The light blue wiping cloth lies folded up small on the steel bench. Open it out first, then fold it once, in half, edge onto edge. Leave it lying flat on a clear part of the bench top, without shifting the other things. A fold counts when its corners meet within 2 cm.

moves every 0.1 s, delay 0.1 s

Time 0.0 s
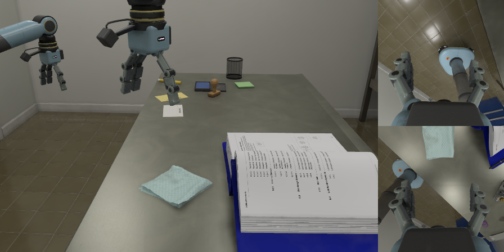C523 R481554415501600500576500435104e456466346 L371595564500600501576500435104e319547503

hold
R501500500500501500500
R504501499501504499500
R510504497501510498500
R516508495502518497500e493524491
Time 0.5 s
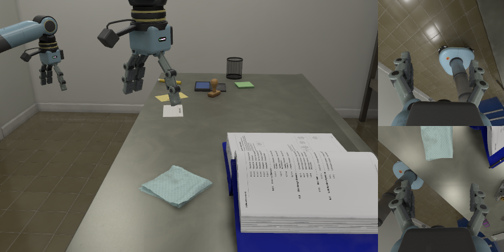C523 R483555414502600501571500430104e455470344 L371595564500600500576500435104e319547503

R522512492503525497500e493532492
R524517492503530497500e488544490
R524523490503535497500e486552494
R520528490503539498500
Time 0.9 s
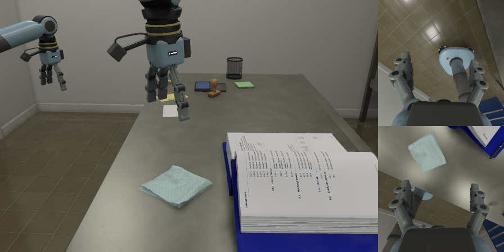C523 R492561411506600504542501409104e452481341 L371595564500600501576500435104e319547503

R515533492503540499500
R509537495502540501500
R503538500501539503500
R497538504500536504500
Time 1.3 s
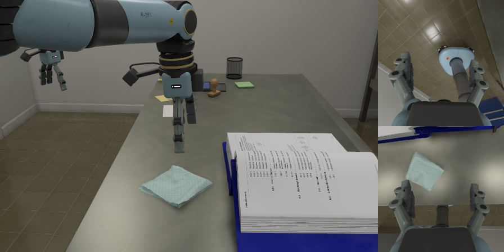C523 R498575408507600504484505401104e445504343 L371595564500600501576500435104e319547503

R492535507499532504500
R489529508498526503500
R490522509499519503500
R492515507499513502500
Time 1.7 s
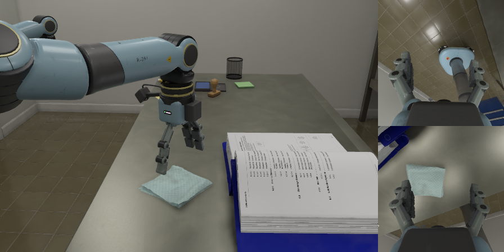C523 R495589411502600501444501417104e439523352 L371595564500600501576500435104e319547503

R496508503
R498502501500502500500
hold
hold
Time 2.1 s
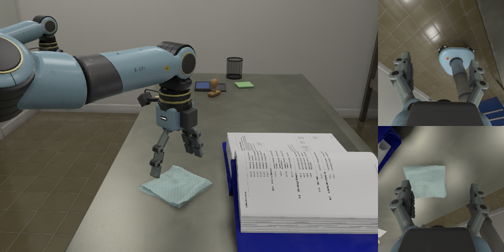C523 R493592412500600500436500423104e437528356 L371595564500600501576500435104e319547503

hold
R500507499499499501460
R500515499498499502460
R500518499498500502460
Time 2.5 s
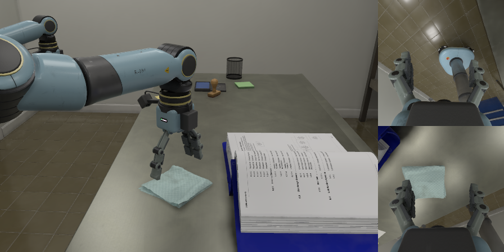C523 R493594412499600499437499422099e436529357 L371595564500600501576500435104e319547503

R500517499498500501460
R500517498498500501460
R500517499498500501466
R500517499498500501500
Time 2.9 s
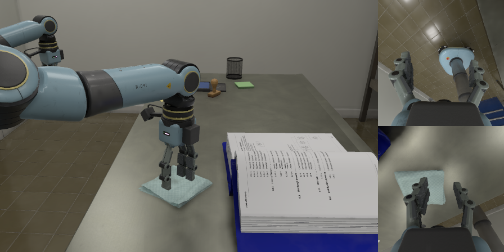C523 R493602412496600496437495422044e435533362 L371595564500600501576500435104e319547503

R500517499498500501500
R500515500498500501500
R500514499
R500513499
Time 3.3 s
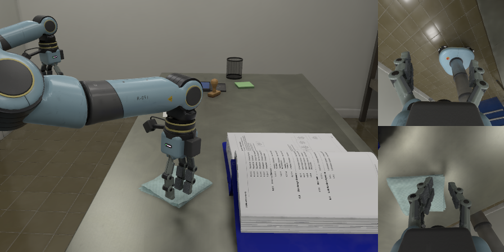C523 R493609412494600493437491423032e433537368 L371595564500600501576500435104e319547503

R499511500
R499506500
hold
hold
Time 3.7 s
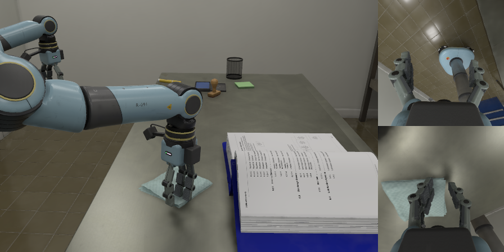C523 R493613412495600493437491423032e433538370 L371595564500600501576500435104e319547503

hold
hold
R500501500
R500503500
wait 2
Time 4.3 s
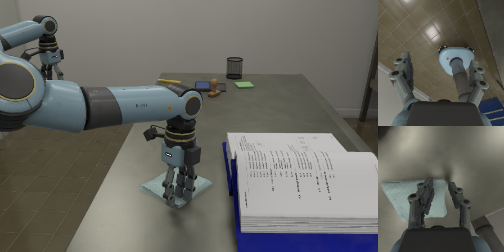C523 R493614411495600493437491423032e432539371 L371595564500600501576500435104e319547503

hold
R500501500
R500502500
R499502500
hold
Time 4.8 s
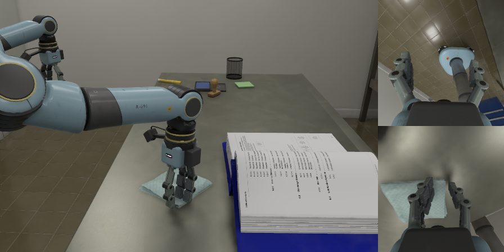C523 R494614412495600493437491423032e432539371 L371595564500600501576500435104e319547503

hold
hold
R491501490
R481502481
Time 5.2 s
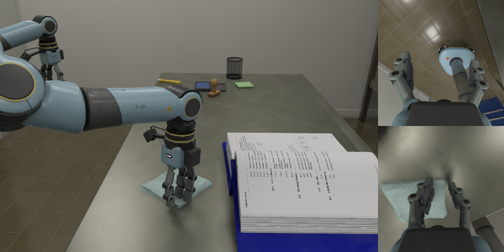C523 R493614411495600494437492423032e432539371 L371595564500600501576500435104e319547503

R477502476
R476502476
R477502477
R477501477
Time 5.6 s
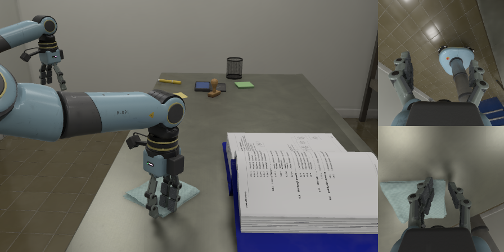C523 R483615401495600494437492423032e427535355 L371595564500600500576500435104e319547503

R476501476
R478500478
R486500486
R494501494
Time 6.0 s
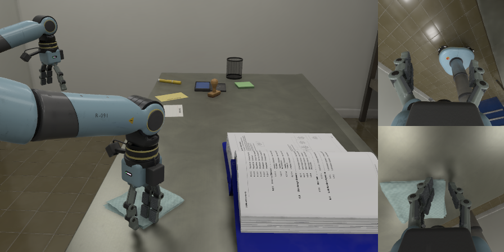C523 R475615393495600493437492423032e425529345 L371595564500600500576500435104e319547503

hold
hold
R500500499500500501468
hold
